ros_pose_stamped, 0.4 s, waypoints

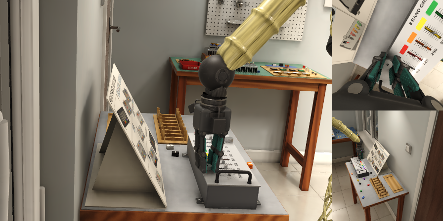R 765 -391 80, 1 1 -100, -75 66 0, 20. Camera 1751 52 517, -83 -48 -28, -52 85 7
pose: {position: {x: 0.7652, y: -0.3911, z: 0.0802}, orientation: {x: -0.411, y: 0.912, z: 0.001, w: 0.007}}
gripper: {position: 0.0200}

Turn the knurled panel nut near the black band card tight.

pose: {position: {x: 0.7626, y: -0.3941, z: 0.0788}, orientation: {x: 0.012, y: 1.000, z: 0.000, w: -0.002}}
gripper: {position: 0.0004}
